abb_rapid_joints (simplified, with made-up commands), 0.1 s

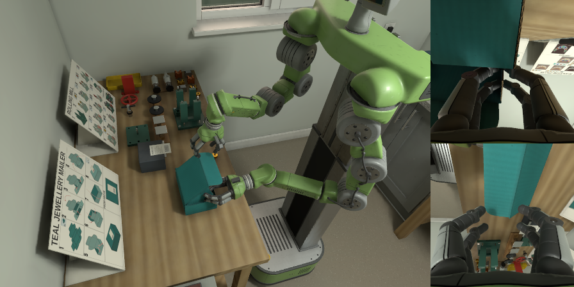R joints -26 -21 91 52 59 -160 82, 465 -60 1050, 14 -13 -98, 98 16 12, 56, tips 18 -36 146, 18 36 147, -18 36 147, -18 -36 147. L joints -36 -31 14 105 -70 -45 9, 497 87 957, 99 4 -12, -5 100 -5, 0, tips 18 7 146, 18 -6 146, -18 -7 146, -18 6 146. Torso joints 763. Base. Camera 664 683 1893, -21 -66 -72, -96 27 4
T_ROB_R: MoveAbsJ [-26.0,-21.2,90.8,52.0,59.3,-160.3,82.2], v10, fine, tool0;
T_ROB_R: g_MoveTo 55.6;
T_ROB_R: Set_thumb [18.2,-36.0,146.5];
T_ROB_R: Set_index [18.4,35.6,146.9];
T_ROB_R: Set_middle [-18.4,35.8,146.9];
T_ROB_R: Set_ring [-18.4,-35.6,146.8];
T_ROB_L: MoveAbsJ [-36.0,-30.6,14.4,104.6,-69.6,-45.0,9.0], v10, fine, tool0;
T_ROB_L: g_MoveTo 0.0;
T_ROB_L: Set_thumb [18.0,7.0,146.0];
T_ROB_L: Set_index [18.4,-5.9,146.4];
T_ROB_L: Set_middle [-18.4,-7.1,145.8];
T_ROB_L: Set_ring [-18.4,6.4,145.5];
Set_torso [762.8];
Set_base [0.0,0.0,0.0];

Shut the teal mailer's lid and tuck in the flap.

T_ROB_R: MoveAbsJ [-25.2,-11.4,90.8,37.4,65.1,-156.7,89.6], v600, fine, tool0;
T_ROB_R: g_MoveTo 55.9;
T_ROB_R: Set_thumb [18.2,-36.1,146.5];
T_ROB_R: Set_index [18.4,35.8,146.9];
T_ROB_R: Set_middle [-18.4,36.0,146.9];
T_ROB_R: Set_ring [-18.4,-35.8,146.8];
T_ROB_L: MoveAbsJ [-35.9,-29.5,12.3,105.8,-69.3,-44.8,8.6], v100, fine, tool0;
T_ROB_L: Set_thumb [18.1,-2.6,141.4];
T_ROB_L: Set_index [18.4,6.3,140.9];
T_ROB_L: Set_middle [-18.4,3.6,140.7];
T_ROB_L: Set_ring [-18.4,-3.2,141.1];
Set_base [-0.2,0.0,0.0];
